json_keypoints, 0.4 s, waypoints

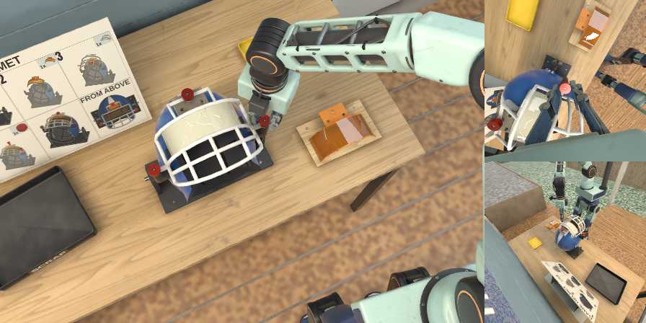R 495 204 1001, 0 0 -100, -67 -74 0, 25. Base. Camera 115 367 1976, 30 -9 -95, -29 -96 0
{"arm": {"points": [495.0, 203.5, 1120.6, 510.3, 220.4, 1000.7, 480.2, 187.1, 1000.6]}, "base": [0.0, 0.0, 0.000]}

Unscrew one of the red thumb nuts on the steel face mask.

{"arm": {"points": [494.3, 202.8, 1121.1, 517.9, 222.9, 1001.4, 472.2, 184.3, 1000.9]}, "base": [-0.3, -1.0, 0.000]}
